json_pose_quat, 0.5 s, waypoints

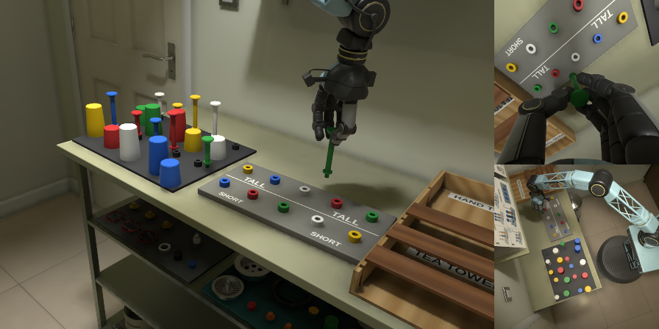R 794 -466 186, 6 11 -99, 53 84 12, 9, tips 0 -15 174, 30 8 175, 0 18 178, -30 8 175. Camera -3 -940 540, 65 61 -44, 70 -71 6
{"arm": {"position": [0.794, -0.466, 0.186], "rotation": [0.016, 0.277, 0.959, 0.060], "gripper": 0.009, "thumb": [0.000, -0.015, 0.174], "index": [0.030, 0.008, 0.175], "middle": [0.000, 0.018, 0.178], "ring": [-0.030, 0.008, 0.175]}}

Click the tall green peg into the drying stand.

{"arm": {"position": [0.783, -0.580, 0.171], "rotation": [0.020, 0.333, 0.941, 0.058], "gripper": 0.000, "thumb": [0.000, -0.012, 0.174], "index": [0.030, 0.009, 0.176], "middle": [0.000, 0.009, 0.175], "ring": [-0.030, 0.009, 0.176]}}
